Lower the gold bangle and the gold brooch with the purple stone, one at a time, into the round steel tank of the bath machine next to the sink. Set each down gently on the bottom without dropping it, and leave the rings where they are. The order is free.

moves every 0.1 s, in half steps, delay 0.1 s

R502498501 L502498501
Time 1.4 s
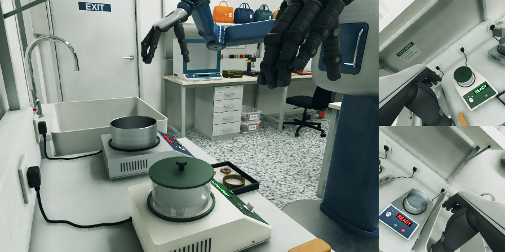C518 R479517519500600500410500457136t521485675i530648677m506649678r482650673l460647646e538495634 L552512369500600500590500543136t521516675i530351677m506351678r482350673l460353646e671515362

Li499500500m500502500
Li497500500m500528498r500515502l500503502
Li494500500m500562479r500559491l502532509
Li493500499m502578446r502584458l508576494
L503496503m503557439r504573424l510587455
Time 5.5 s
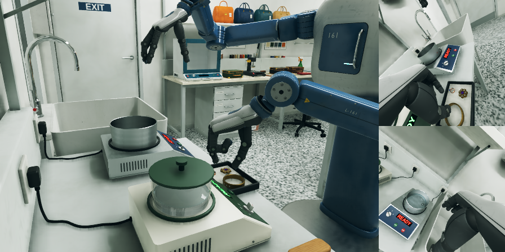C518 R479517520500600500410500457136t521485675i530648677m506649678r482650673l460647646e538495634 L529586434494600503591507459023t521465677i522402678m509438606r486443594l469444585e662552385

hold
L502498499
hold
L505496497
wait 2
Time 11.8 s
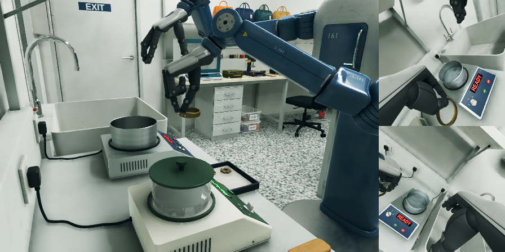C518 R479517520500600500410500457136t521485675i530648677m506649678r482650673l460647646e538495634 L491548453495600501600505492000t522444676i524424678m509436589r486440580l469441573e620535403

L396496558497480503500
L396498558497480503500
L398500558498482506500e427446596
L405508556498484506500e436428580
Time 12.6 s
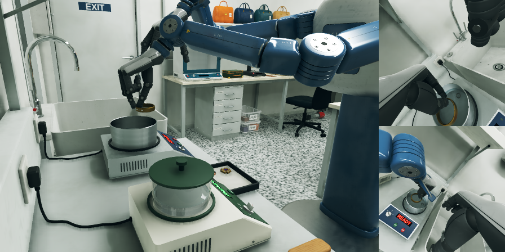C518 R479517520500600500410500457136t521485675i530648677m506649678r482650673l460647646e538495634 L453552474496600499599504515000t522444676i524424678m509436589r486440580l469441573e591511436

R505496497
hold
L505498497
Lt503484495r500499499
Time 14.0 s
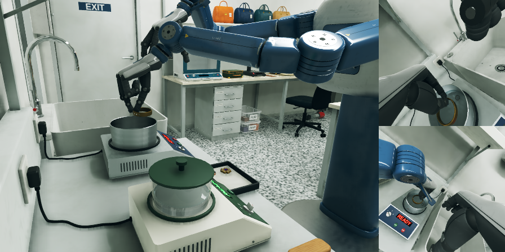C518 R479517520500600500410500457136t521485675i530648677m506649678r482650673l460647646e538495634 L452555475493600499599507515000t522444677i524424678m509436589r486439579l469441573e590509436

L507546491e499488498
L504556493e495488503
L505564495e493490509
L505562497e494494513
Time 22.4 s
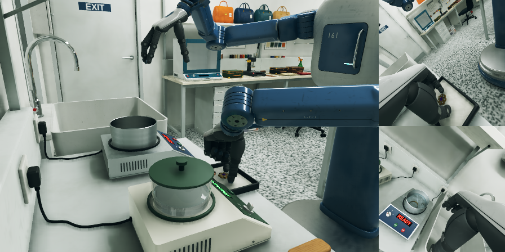C518 R479517520500600500410500457136t521485675i530648677m506649678r482650673l460647646e538495634 L533598438500600502510502401025t521465677i522401678m508438605r486443594l470444585e637523380

hold
hold
hold
L504498501498498516500t499502500
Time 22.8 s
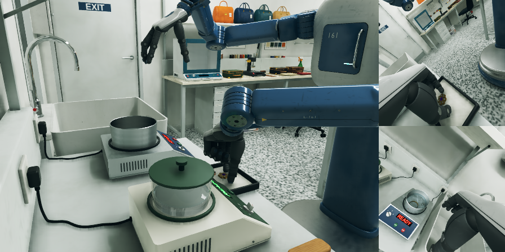C518 R479517520500600500410500457136t521485675i530648677m506649678r482650673l460647646e538495634 L532598438500600502510502401025t522466676i522401678m508438605r486443594l470444585e637523380

L505498504493496531500
L509498505491494539500
L511498505492494541500e563508468
L509498505492494541500t500496500i500503500r500499499l500500499
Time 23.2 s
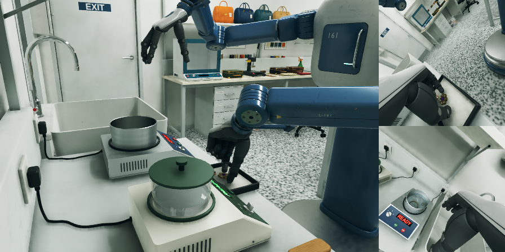C518 R479517520500600500410500457136t521485675i530648677m506649678r482650673l460647646e538495634 L532598438481598497513499401026t521467676i522401678m508438605r486443594l470444585e645524376

L509500505492496541500t501490498i501509498m500501496r500500496l500499497
L507500506493496540500t501485497i501514497m500500495r500500496l501499496
L507502506492496541500t500502501i499497501m500500501r500500501l501500501
L506502508492494541500l500500502
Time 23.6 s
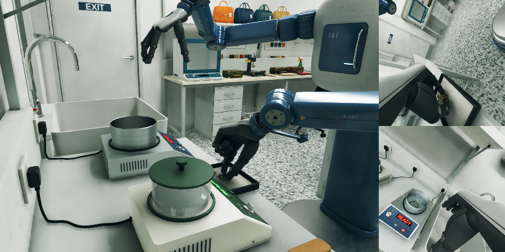C518 R479517520500600500410500457136t521485675i530648677m506649678r482650673l460647646e538495634 L531598439452587489518497402011t522457675i523410676m509438601r486443591l470444582e661527369

L509506507492494541500t499511502i498490502m500500503
L509506507492494541500t500504500i500497500m500500501l500501501
L509506507490496541500
L509508507490496541500m500500501
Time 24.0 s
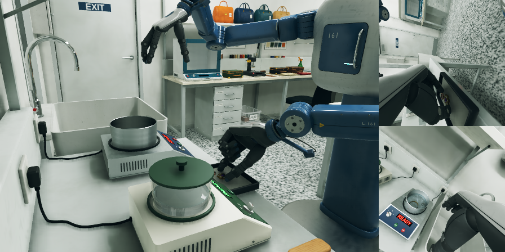C518 R479517520500600500410500457136t521485675i530648677m506649678r482650673l460647646e538495634 L531598439433572483522497403026t521466677i522401678m509438605r486443594l470444584e670531369

L507508504490494541500
L508510502490494541500i499500500e562576536
L507510504491494539500e556572539
L507514504494496527500
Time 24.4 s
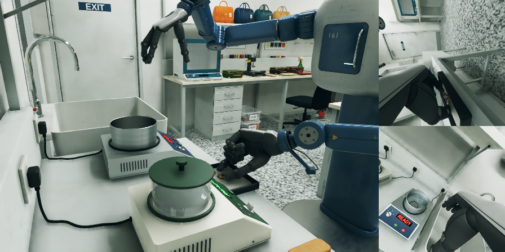C518 R479517520500600500410500457136t521485675i530648677m506649678r482650673l460647646e538495634 L531599439417551476526498404025t521466676i522401678m509438606r486443594l470445585e682544373

L505516504
L501510498
hold
L502502499498500499500
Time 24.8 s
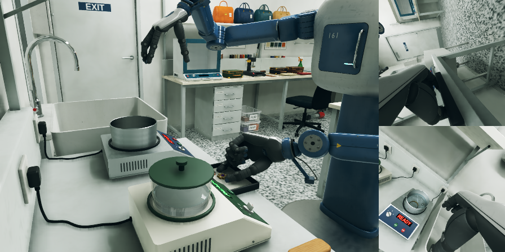C518 R479517520500600500410500457136t521485675i530648677m506649678r482650673l460647646e538496634 L531601440413543474528499404025t521466676i521401678m509438606r486443594l470445585e688551378

hold
hold
L501500498t501500501
L501498498t500499501i500503500
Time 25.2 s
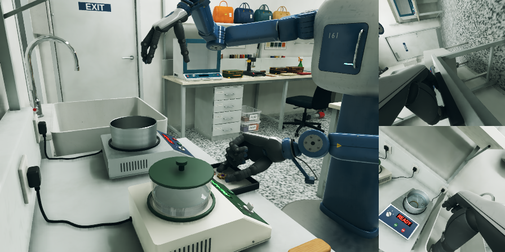C518 R479517520500600500410500457136t521485675i530648677m506649678r482650673l460647646e538496634 L531601440413543474528498404025t521466676i521401678m509438606r486443594l470445585e688551378

Lt500496500i500506500
Lt500494500
Lt500494500i500506500
Lt500495500i500507500
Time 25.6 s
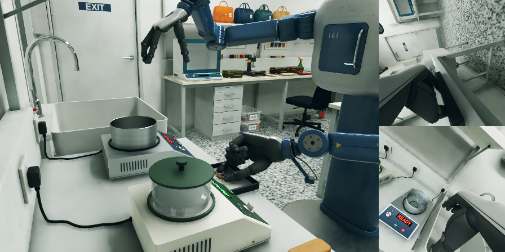C518 R479517520500600500410500457136t521485675i530648677m506649678r482650673l460647646e538496634 L531600439414543474528498404020t521462677i521404678m509438606r486443594l470445585e688551378

Lt501495500i501507500
Lt500499499i500504499
Lt501495498i501506498m500500499r500500499l500499499
Lt501491498i501510497m500501495r500500496l501499496
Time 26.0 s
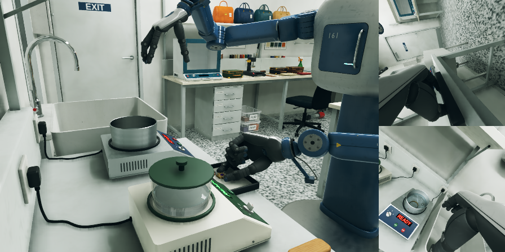C518 R479517520500600500410500457136t521485675i530648677m506649678r482650673l460647646e538496634 L531600439414543474528498404017t521460677i521407679m509438606r486443594l470445585e688551378

Lt501493499i501507499
Lt501493499i501507499m500500495r500500496l501499496
Lt501493498i501508498m500500495r499500496l501499496
L502498501t501492498r499500496
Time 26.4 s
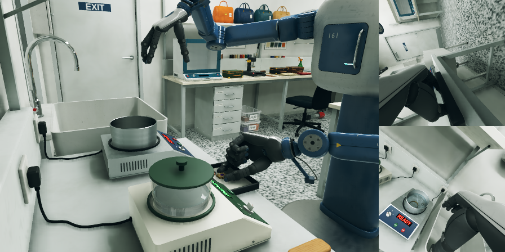C518 R479517520500600500410500457136t521485675i530648677m506649678r482650673l460647646e538496634 L531600439414543474528498404015t521459677i521408679m509438600r486443589l470444580e688551378

L502492501m500500496r500499496l500499497
L502482501m500500496r500499496l500499497
L502468501502500494500t501494499i501506499m500500496r500499496l500499497
L500452500503500488500t500496499i500504499m500499497r499498498
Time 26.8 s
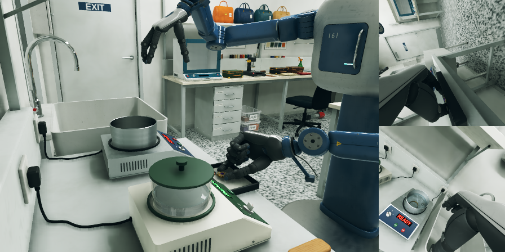C518 R479517520500600500410500457136t521485675i530648677m506649678r482650673l460647646e538496634 L531599440414544474528498404015t521459677i521408678m509438595r486442584l470442576e688550377

L499436498505500483500m500499500r499498500l500500501
L498426499508500479500t500495499i501505499r500499502
L498434499506500479500t500494499i501506499r500500501
L500450500505500481500t500493498i501507498l501500500
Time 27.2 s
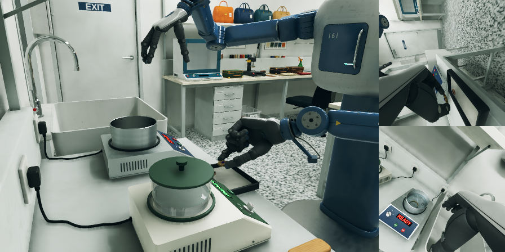C518 R479517520500600500410500457136t521485675i530648677m506649678r482650673l460647646e538496634 L531587439419554476528498404016t521460677i521408678m509437594r486441584l469442576e682540371

L502472501504500487500i501508498m500500499r500499498l501500499
Li501507498m500499498r500499497l501500498
Lt501494499
Lt500496500i500504499m500500501r499500500l501500500
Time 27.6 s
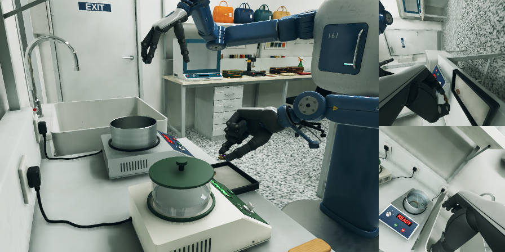C518 R479517520500600500410500457136t521485675i530648677m506649678r482650673l460647646e538496634 L531583439424561477528498404016t521459676i522408678m509437592r486440582l470442575e677532367

Lm500501503r500500502l500501502
L498490501502498501500r500501503l500501503
L488474505502492499500t501495499m500500503
L478450510503486497500
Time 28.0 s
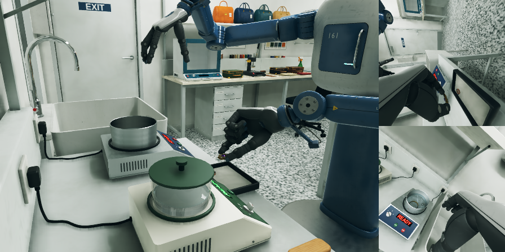C518 R479517520500600500410500457136t521485675i530648677m506649678r482650673l460647646e538496634 L531582439424561476529499404016t521460677i521408678m510438595r486441584l469443577e677532367

L467426515504480495500
L456410517504478495500
L445400520504476495500
L433400523504474495500
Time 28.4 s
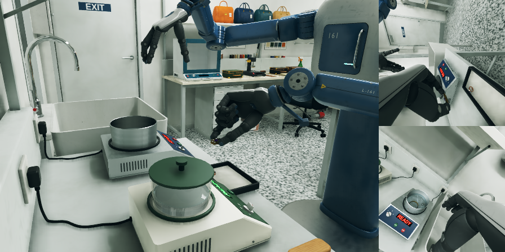C518 R479517520500600500410500457136t521485675i530648677m506649678r482650673l460647646e538496634 L523568442430564469541500409016t522459677i521408678m510437596r486441585l469443577e669534370

L421406528504472495500
L411422535504472493500t500495499i501506499
L402438539504472493500t500494499i501507499m499500499r500499499l501500499
L393456540504472495500t500493498m500500497r500499498l501499498
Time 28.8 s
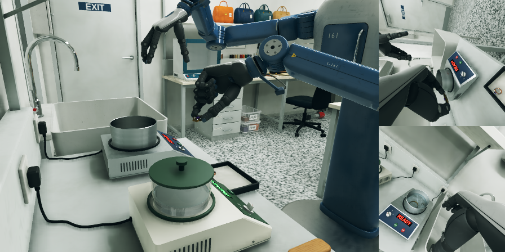C518 R479517520500600500410500457136t521485675i530648677m506649678r482650673l460647646e538496634 L508552447441569459557500418016t522459677i522408678m510437596r486441585l469443577e647533379

L388472543504474495500i501508498m500499496r500499497l501499497
L387486545503474497500t500492498m500499496r499499497
L387492545503476497500m500499497r499499497l500499498
L388496543502480499500m500500497l500499498
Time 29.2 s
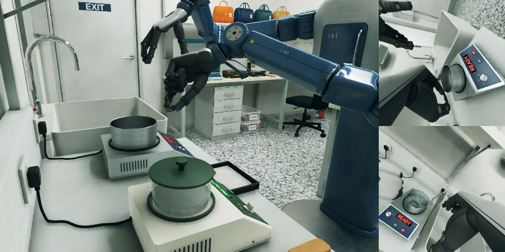C518 R479517520500600500410500457136t521485675i530648677m506649678r482650673l460647646e538495634 L486547455453574451572499430016t521459677i522409678m509437592r486440582l470442574e622530397

L388496543502482499500
L389502541500486500500
L390510542
L403532533499498504500t501492498m500499500r500499499
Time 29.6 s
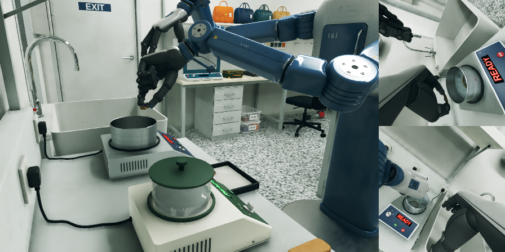C518 R479517520500600500410500457136t521485675i530648677m506649678r482650673l460647646e538495634 L463547463463576447580497440015t521459677i522408678m509437589r485440580l469441573e603524418

L428564521e466482567
L455592506e482482532
L476604489e493488509
L488598482e497494503
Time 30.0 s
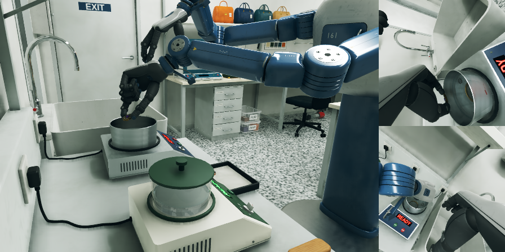C518 R479517520500600500410500457136t521485675i530648677m506649678r482650673l460647646e538495634 L449561467463575446581496441016t521459676i522408678m510436589r486439580l469441572e595518433

L493582479e498500506
L494554484e495496511
L499534489e495494509
L501520496e495492511
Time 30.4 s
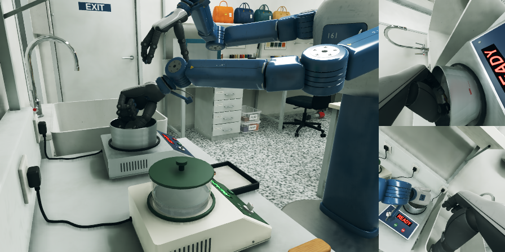C518 R479517520500600500410500457136t521485675i530648677m506649678r482650673l460647646e538495634 L447576464462575446580498440016t521459676i522408678m510436589r486439580l469441572e594517433

L504516499502502501500e495494511
L506514502t500495499i500506498m500500501e494496513
L508514502t500497499i500505499m500501503r500501502l501501502e495496511
L507510504m500502505r500501504l501501503e494496513
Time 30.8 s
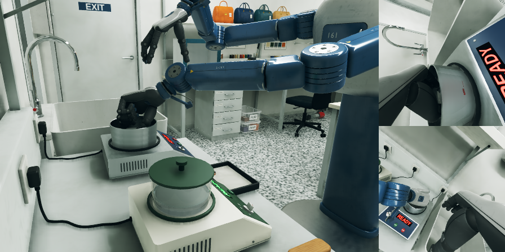C518 R479517520500600500410500457136t521485675i530648677m506649678r482650673l460647646e538495634 L447579464461575446580498440016t521459676i521408678m510436590r486439580l469441572e594516432

Lm500501505r500501504l501501504
Lt501498500m499501504r500501503l501501503
L504500499t501497500
Li500504499m500500501
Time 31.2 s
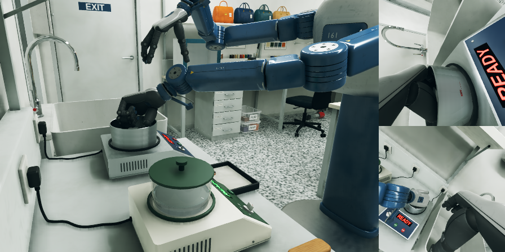C518 R479517520500600500410500457136t521485675i530648677m506649678r482650673l460647646e538495634 L447580464461575447580498440012t521457676i522411678m509438595r486441585l470443577e593515432

Lt501495499i501505499m500499499r500499499l500500499
Lm500499498r500499498l500499498
L504498499
Lt501499499i500502499m500500502r500501501l501500501
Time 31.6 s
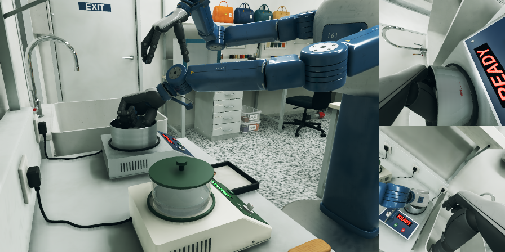C518 R479517520500600500410500457136t521485675i530648677m506649678r482650673l460647646e538495634 L447580464461575447580498440011t521456676i522411678m509437593r486440583l469442575e593515432

Lt501504500i500496500m500501508r500501503l500500504
Lt501508501i500492500m500501506r500502510l501502507
Lt501508501i500491501l500501505
Li499492501m500500503r500501507
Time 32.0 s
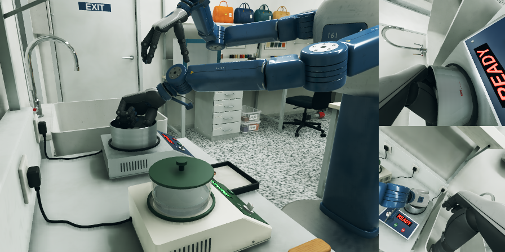C518 R479517520500600500410500457136t521485675i530648677m506649678r482650673l460647646e538495634 L447580464461575447580498440018t521461676i522407677m509438600r486442590l469443581e594515432

Lt500502500i499494501l500500502
Lm500500503
Lm499500503
Lm499500503l501501501
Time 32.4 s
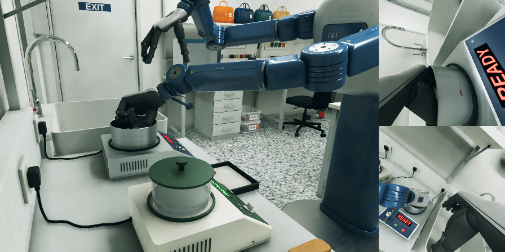C518 R479517520500600500410500457136t521485675i530648677m506649678r482650673l460647646e538495634 L447580464461575447580498440024t521465676i521401678m509439603r486443594l469444583e594515432

L504496499l501501501
L504488499
L504476499i500501500m500499501
L506458502
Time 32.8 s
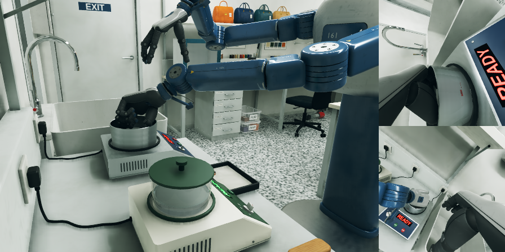C518 R479517520500600500410500457136t521485675i530648677m506649678r482650673l460647646e538495634 L447579464461575447580498440025t521465676i521399679m509439605r486443594l470445584e594515432

L507442504i500503499
L510420509
L512398510e493454490
L517384505e493442481
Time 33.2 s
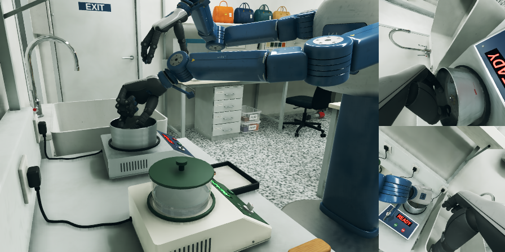C518 R479517520500600500410500457136t521485675i530648677m506649678r482650673l460647646e538495634 L448567466461575447580499439024t521465676i522402678m509438605r486443594l470445584e593511428

L526382495e497442472
L551398481e515456448
L577414472e531472428
L589430465e539478422
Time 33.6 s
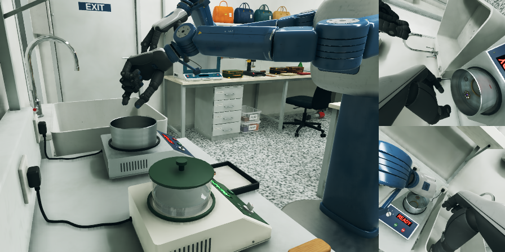C518 R479517520500600500410500457136t521485675i530648677m506649678r482650673l460647646e538495634 L455546465460575447579499439024t521465676i522402678m509438605r486443594l470445584e595500420

L586440468e536478433
L567456475
L548470485
L525486493
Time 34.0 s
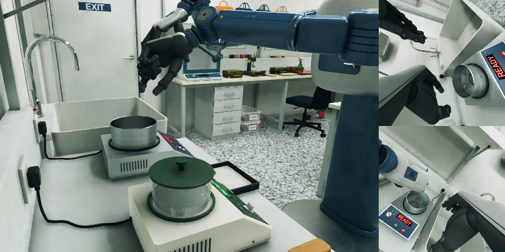C518 R479516520500600500410500457136t521485675i530648677m506649678r482650673l460647646e538495634 L470535459460575447579500439024t521465676i522402678m509438605r486443594l470445584e603496403

hold
hold
hold
hold
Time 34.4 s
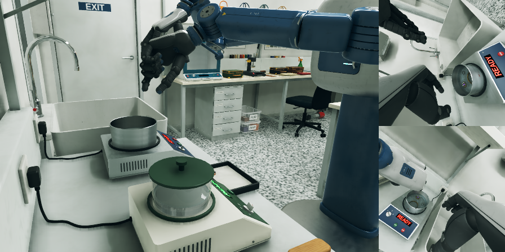C518 R479517520500600500410500457136t521485675i530648677m506649678r482650673l460647646e538495634 L472534459461575447580498439024t521465676i522402678m509438605r486443594l470445584e605495402

hold
hold
L504496499
hold
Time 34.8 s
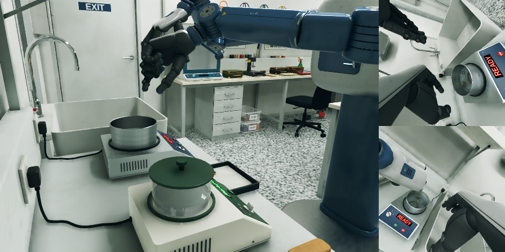C518 R479517520500600500410500457136t521485675i530648677m506649678r482650673l460647646e538495634 L472534458461575447580498440024t521465676i522402678m509438605r486443594l470445584e605495402

L505496497
hold
hold
hold
